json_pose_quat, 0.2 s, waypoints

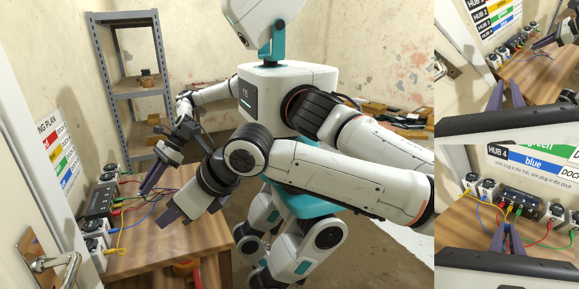R 506 -2 66, 65 28 -71, 39 -92 0, 16. L 408 298 182, 57 -42 -71, -60 -80 0, 19. Base. Camera 347 692 511, -13 -90 -41, -98 17 -7
{"right": {"position": [0.506, -0.002, 0.066], "rotation": [0.079, -0.905, -0.185, -0.375], "gripper": 0.016}, "left": {"position": [0.408, 0.298, 0.182], "rotation": [0.119, 0.877, -0.291, 0.362], "gripper": 0.019}, "base": [0.000, 0.000, 0.000]}

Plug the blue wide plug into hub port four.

{"right": {"position": [0.529, -0.023, 0.064], "rotation": [0.050, -0.917, -0.114, -0.380], "gripper": 0.000}}
